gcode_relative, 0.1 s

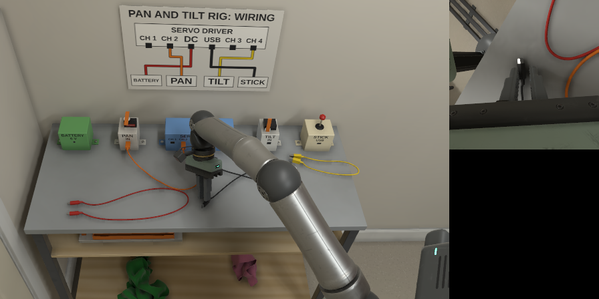R 571 -72 28, -35 37 -86, 92 -5 -39, 16. Camera 88 599 1154, 36 -57 -74, -80 -60 7

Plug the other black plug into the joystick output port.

G91 G1 X-0.8 Y-0.2 Z-2.0
